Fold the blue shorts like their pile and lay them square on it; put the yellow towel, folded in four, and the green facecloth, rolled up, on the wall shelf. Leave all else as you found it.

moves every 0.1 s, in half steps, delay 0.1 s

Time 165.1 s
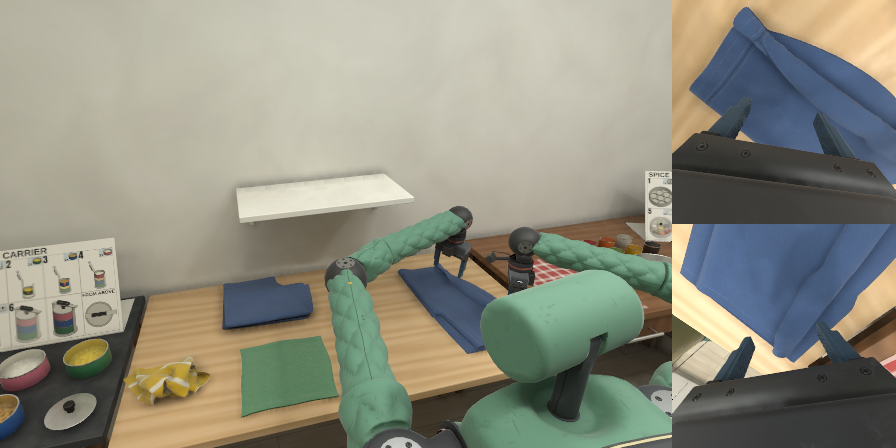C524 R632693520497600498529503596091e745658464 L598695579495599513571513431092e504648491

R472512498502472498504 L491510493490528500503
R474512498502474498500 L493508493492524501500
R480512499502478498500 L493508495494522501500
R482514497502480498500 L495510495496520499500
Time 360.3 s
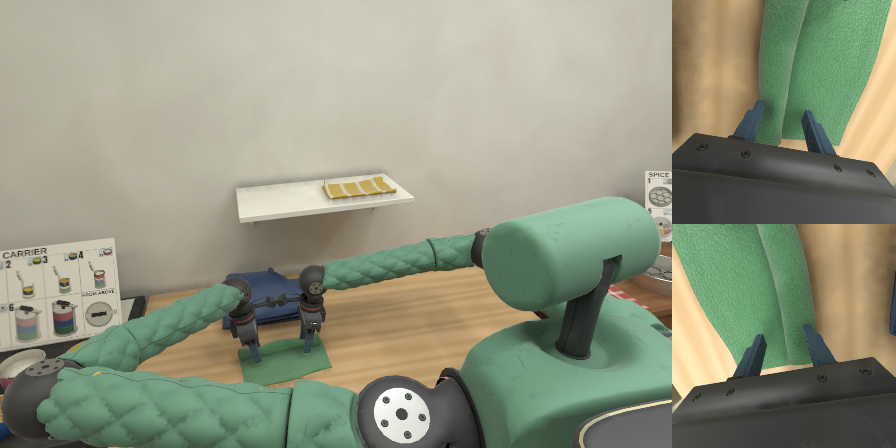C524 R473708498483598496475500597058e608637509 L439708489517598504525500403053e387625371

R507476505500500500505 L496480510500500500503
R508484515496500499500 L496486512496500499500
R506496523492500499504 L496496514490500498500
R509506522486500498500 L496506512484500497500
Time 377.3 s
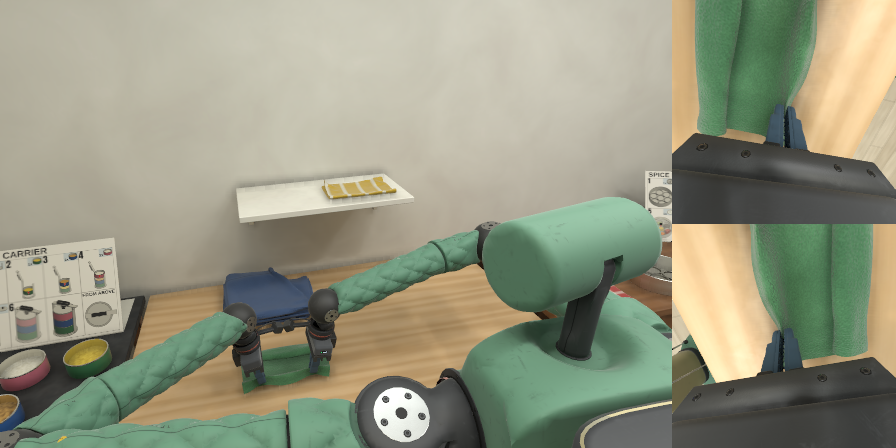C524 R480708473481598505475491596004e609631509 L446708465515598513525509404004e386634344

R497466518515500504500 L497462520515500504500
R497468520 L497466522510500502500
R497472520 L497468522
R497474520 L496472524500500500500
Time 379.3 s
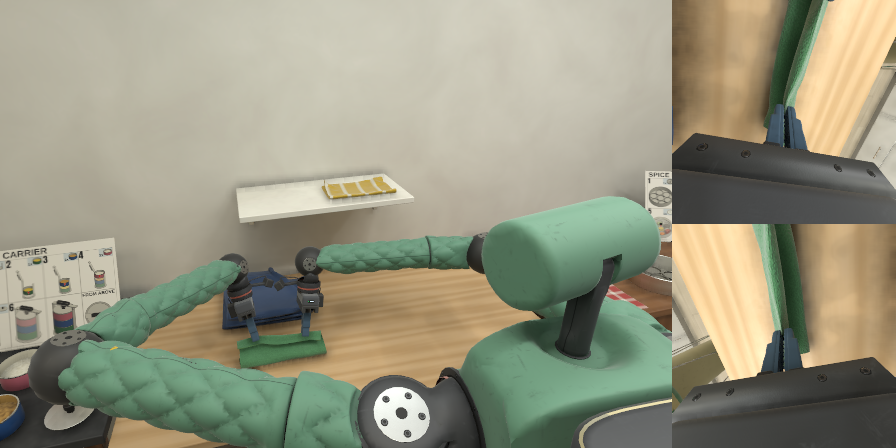C524 R473699497490594467476530592004e605641508 L439697492525594476524470408004e389621386

R499512506484500497500 L499516508484500497500
R502508502490500498500 L499510504488500498500
R502506500492500499500 L500506500492500499500
L502502498
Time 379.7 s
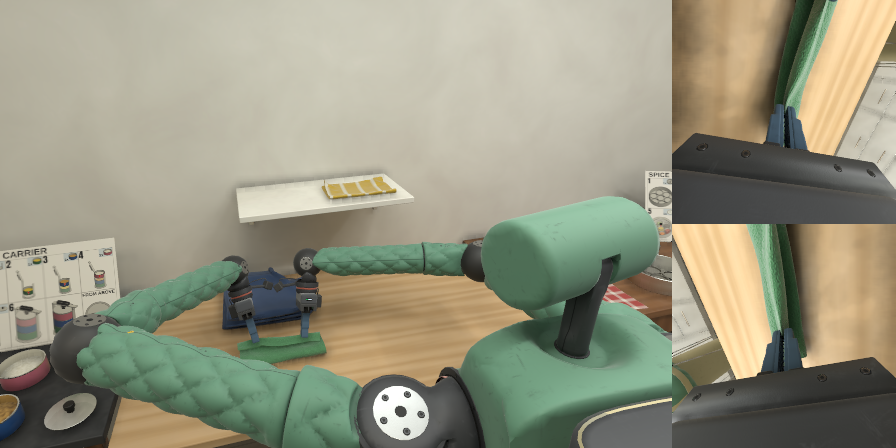C524 R473702499493589455477543588004e602646507 L438702494528589463523457413004e392621395

hold
hold
hold
R502498500498500500500 L502498500496500499500
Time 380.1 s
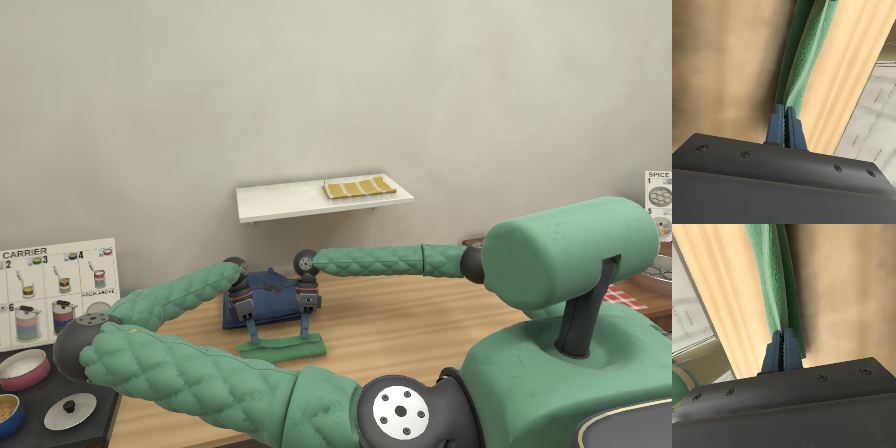C524 R473703499493589454477544587004e602647507 L438702494528589463523456413004e392621396

R502500502496500499500 L500498502
R501502504492500497500 L499500504492500499500
R501502506490500496500 L501500504490500496500
R499502508490500498500 L501502504490500496500
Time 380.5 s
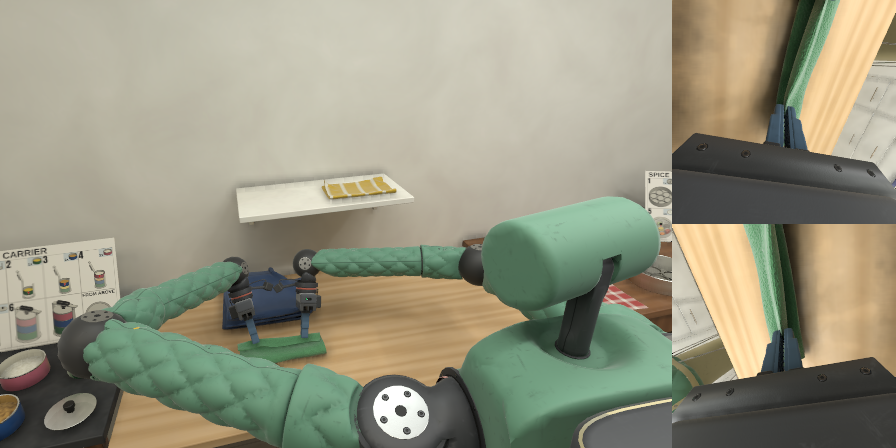C524 R472703501495586450478548585004e600648506 L438703496529586459522452415004e393621399

R499502508490500498500 L501502504490500498500
R499500506492500499500 L502500502492500499500
R501498504496500499509 L500498500494500499509
L500498498
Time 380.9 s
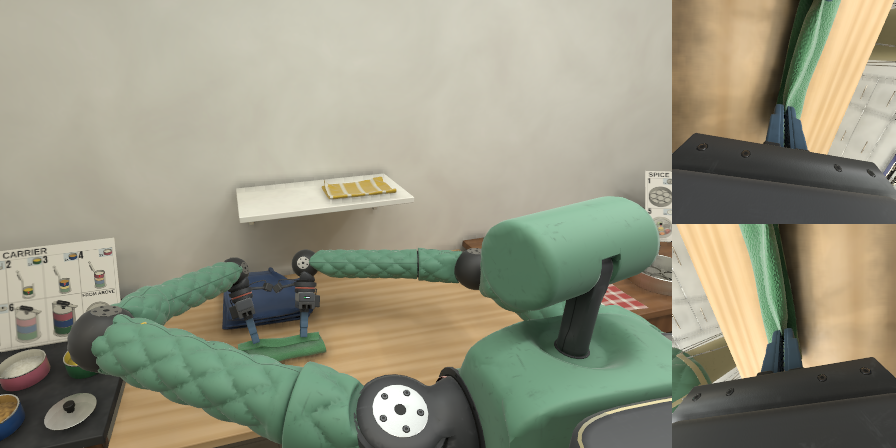C524 R472704502496584445479553582004e598650505 L437704496530583454521447418004e394621402

R502496498500500500510 L502498498500500500510
R502498500502500500505 L502498500502500500505
R502498502504500501504 L502500502504500501504
R501498504506500501500 L499500504506500503500
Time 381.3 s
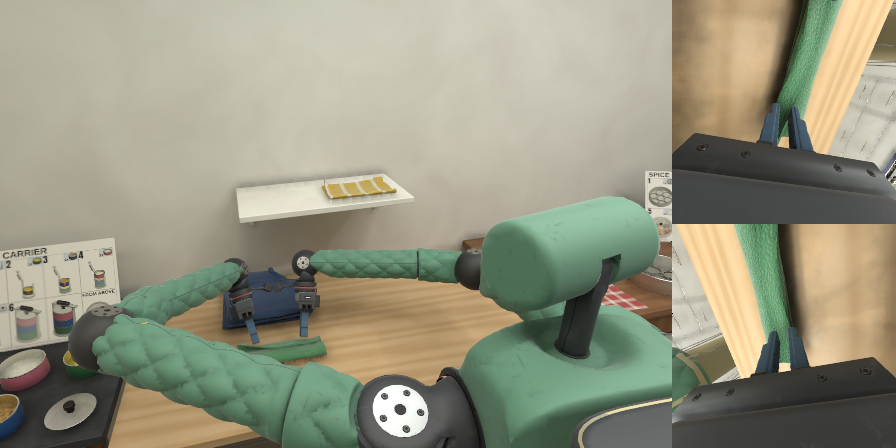C524 R472704503496584446479552583011e598650505 L437705497530584455521448417011e394622402

R501498506506500501515 L499498506508500503515
R499498508508500503500 L501498508508500501500
R498498512512500504505 L500498510510500502505
R497498518515500504500 L497500516515500504500
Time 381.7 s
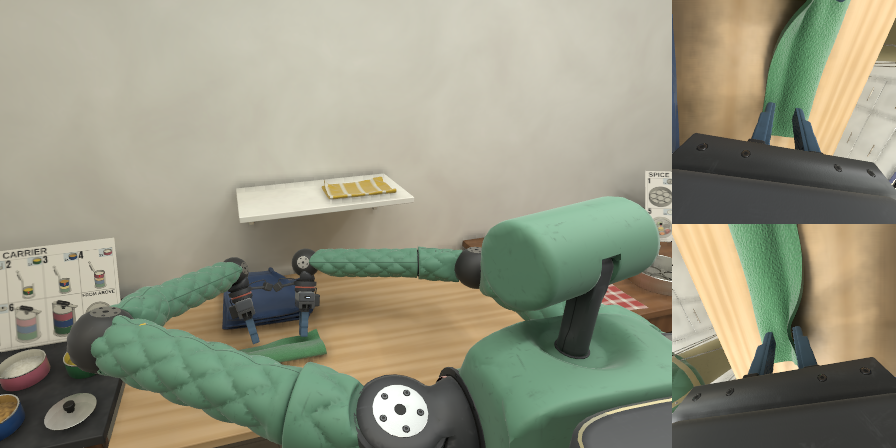C524 R471705504494587450478548585031e599649505 L437705499529586459522452415031e394622402

R496498524519500505505e484482497 L497498522521500505505e502500502
R496498528521500505500 L496498524523500506500e501500504
R496496528523500506503 L496496524521500505503e501500504
R495498530523500506500 L496498526521500505500e501502504
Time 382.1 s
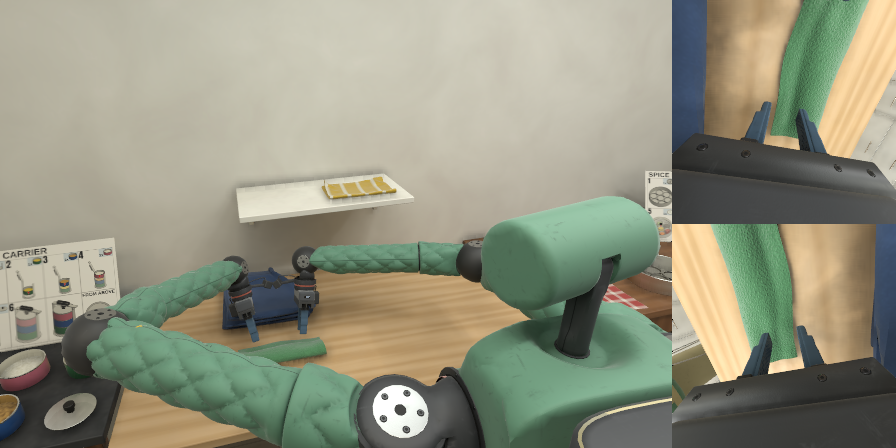C524 R470705511491593465476532592039e600643506 L435706504525593473524467409039e393621399

R496498528521500505500 L496496526521500505500
R496498528519500505500 L496496524521500505500
R494496523517500505503 L495494519519500505503
R497496518514500502500 L497494516514500504500
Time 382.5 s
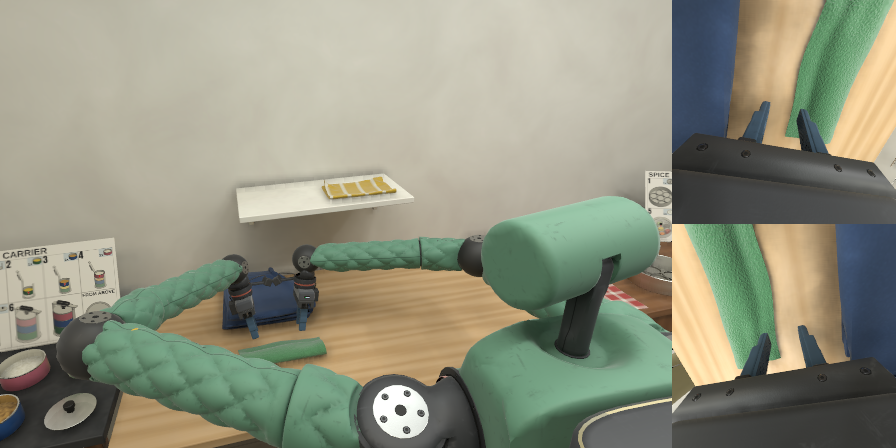C524 R468705516487597478475519595042e600640507 L434706509522597487525481405042e392621396

R498496512512500502500 L500496510510500504500
R501496506 L501496504
L502496500502500500500
R502496498
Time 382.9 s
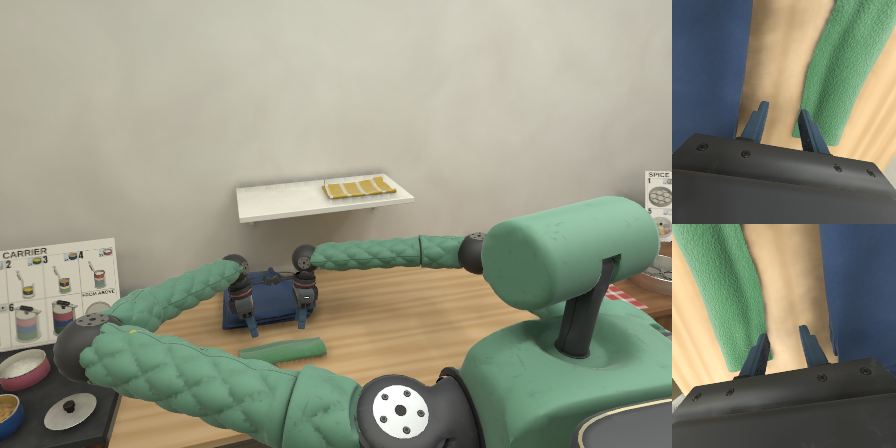C524 R468705518487598483475514596042e600639507 L434705511520597491525486404042e392621396

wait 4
L503496496
hold
hold
hold
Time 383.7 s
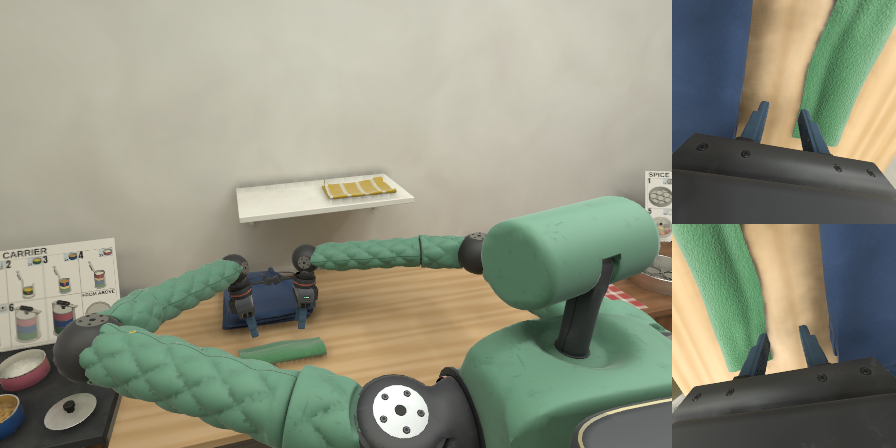C524 R468705518487598482475514596042e600639507 L434705510520597491525486404042e392621395

R503494494502500500500 L503494494502500500500
R504492490504500503504 L504490488504500501504
R507488483508500503500 L505486483508500501500
R508484477512500504503 L506484477512500504505
R510482473512500502500 L507484471512500504500
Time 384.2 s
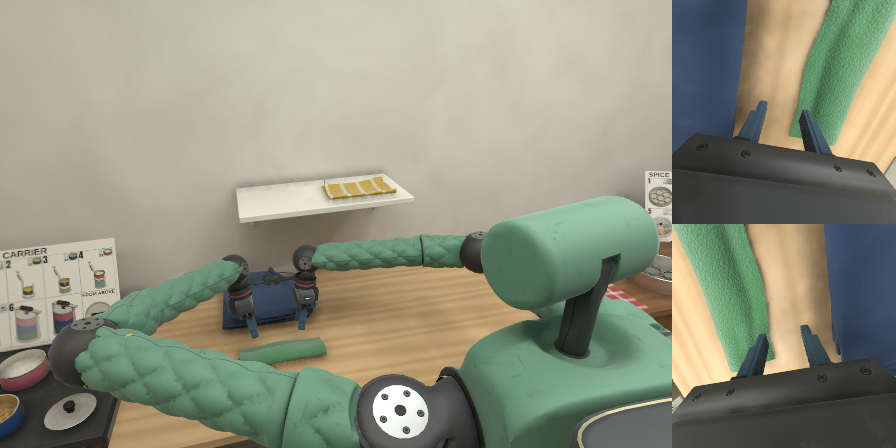C524 R468704517486598485475511596046e602638507 L434704509520598494525489404046e391622392

R511486471512500502504e502486500 L509484469512500502503
R509490469512500504500e504484501 L509488467512500502500
R509492469512500504500e500488502 L509492467512500504500
R511496467508500501500 L510496465510500504500e495510471
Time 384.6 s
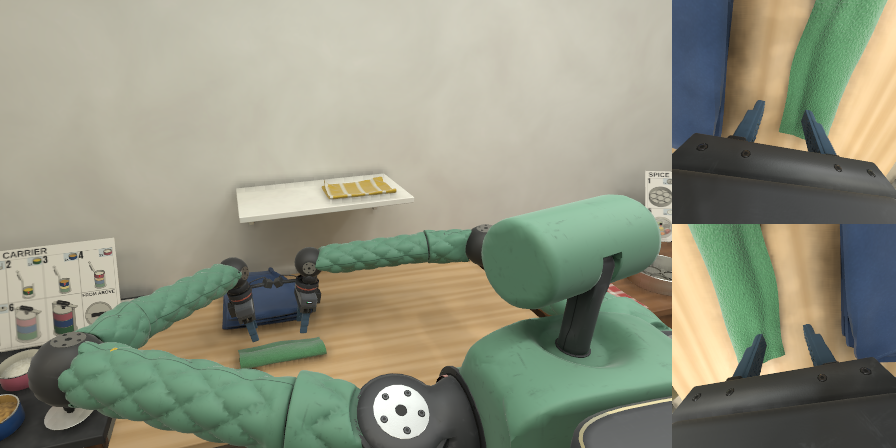C524 R470702510483598495475501597053e606631509 L436702502517598503525499403053e388623380

R511498467506500501504 L508496465506500501504
R509494467506500501500 L509494467506500501500
R512500463506500501500 L510500465506500501503
R512500465506500501500 L510500465
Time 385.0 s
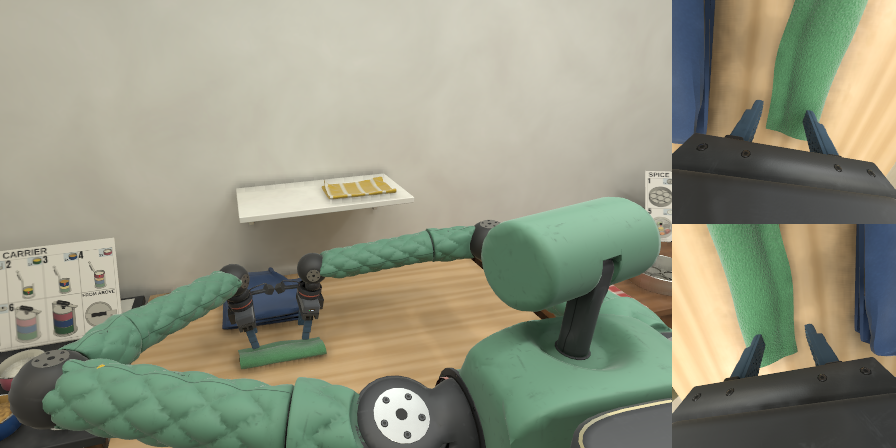C524 R472702505482598499475496597057e607630509 L437702496516598508525504403057e387624374

R512502465504500503505 L510500465504500501503
R510502465506500503500 L512502465506500501500
R509504467508500501500 L509504467508500503500
R508510475512500502500 L508512475512500504500
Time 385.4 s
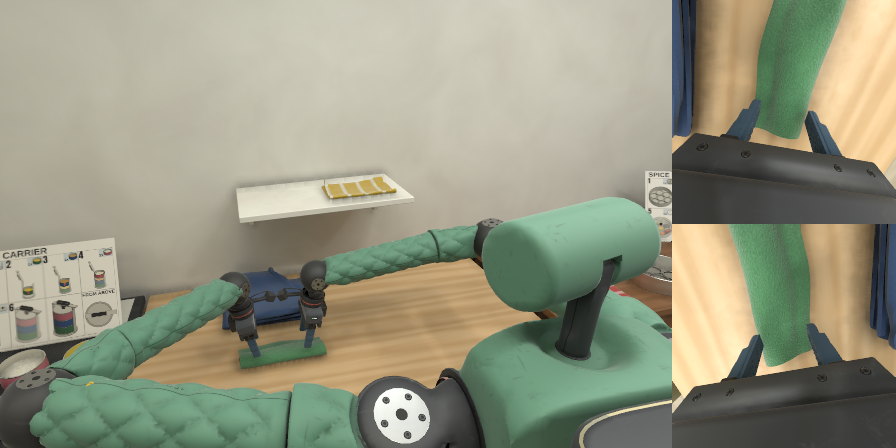C524 R474703498481598503475492597062e609629509 L439703489515598512525508403063e386627366

R504518485515500504500 L504518485516500503500
R503526492517500505500 L503524492518500503500
R503526496515500504500 L503526496515500504500
R502518498512500502500e484504497 L502520498512500504500
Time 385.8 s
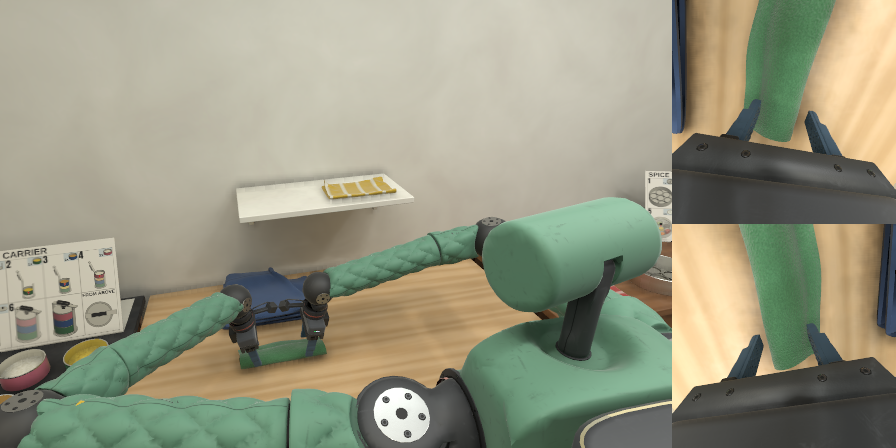C524 R474707494478597513475482595062e608628509 L440707486513597522525518405063e386630359

R502514500508500501500e486504496 L502514498508500501500e500500502
L502504500504500501500
R504506501500500500493 L500504500500500500493
R501494504498500500500 L499494504
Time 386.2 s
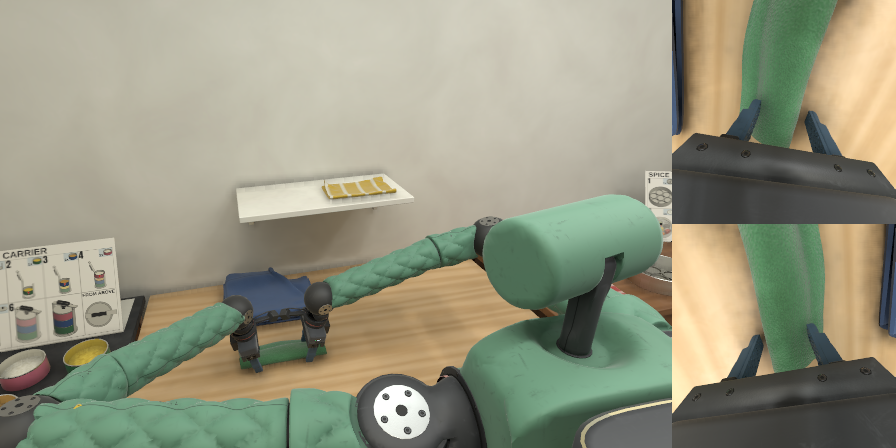C524 R474711494477596519476476594062e607628509 L440711486511596527524524406063e386630357

R501500504498500500487 L502500502498500500487
R502500502 L502500502
R502498502498500500494 L502498502498500500494
R502498502 L502496502
